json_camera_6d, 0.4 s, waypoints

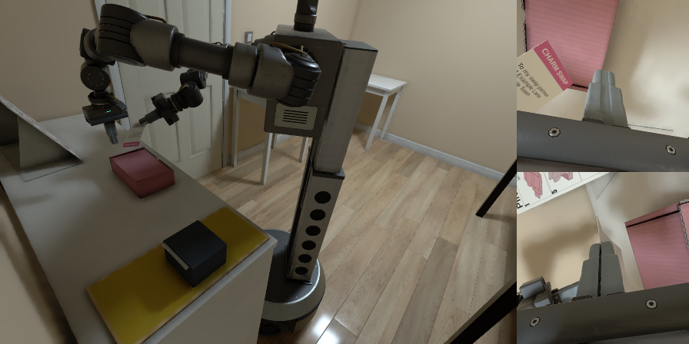R -434 -189 981, -86 51 -7, 31 62 72, 0. L -482 -108 866, -6 81 58, -69 38 -62, 0. Base. Camera 1407, 9 -83 -55
{"right": {"position": [-0.434, -0.189, 0.981], "rotation": [-0.414, -0.597, 0.687, 0.311, 0.617, 0.723], "gripper": 0.000}, "left": {"position": [-0.482, -0.108, 0.866], "rotation": [0.722, 0.436, -0.537, -0.689, 0.382, -0.616], "gripper": 0.000}, "base": [0.000, 0.000, 0.000]}

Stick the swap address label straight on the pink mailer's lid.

{"right": {"position": [-0.416, -0.124, 0.964], "rotation": [0.001, -0.659, 0.752, 0.109, 0.747, 0.655], "gripper": 0.000}, "left": {"position": [-0.480, -0.095, 0.879], "rotation": [0.721, 0.439, -0.537, -0.690, 0.379, -0.617], "gripper": 0.000}, "base": [0.000, 0.000, 0.000]}
